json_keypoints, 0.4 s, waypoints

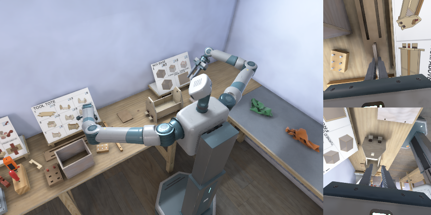R 551 -348 1183, 2 64 -77, -100 3 0, 32. L 667 506 914, 0 0 -100, 100 1 0, 8. Base. Camera -550 711 2342, 57 -40 -71, -55 -83 3
{"right": {"points": [548.7, -425.3, 1275.1, 577.1, -349.1, 1183.0, 524.9, -347.7, 1182.9]}, "left": {"points": [667.0, 506.6, 1033.5, 681.0, 506.4, 913.5, 652.8, 506.1, 913.5]}, "base": [0.0, 0.0, 0.000]}

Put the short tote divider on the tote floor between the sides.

{"right": {"points": [548.0, -425.4, 1275.4, 576.3, -349.1, 1183.4, 524.2, -347.8, 1183.3]}, "left": {"points": [665.9, 505.2, 1183.0, 676.5, 505.8, 1063.1, 656.5, 504.2, 1063.0]}, "base": [0.1, 0.1, 0.000]}
